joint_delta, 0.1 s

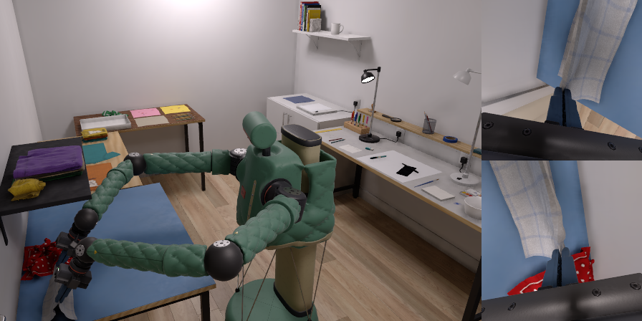R joints 93 21 -93 84 60 -72 -21, 985 28 94, 59 0 -81, 81 0 59, 3. L joints 104 41 -108 91 69 -58 -31, 990 235 94, 59 0 -81, -81 0 -59, 2. Torso joints 468. Base. Camera 838 1439 1065, -38 -84 -40, -91 41 0

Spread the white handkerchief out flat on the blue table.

R507512493537440508540503 L504518502537428518553498 B500500500
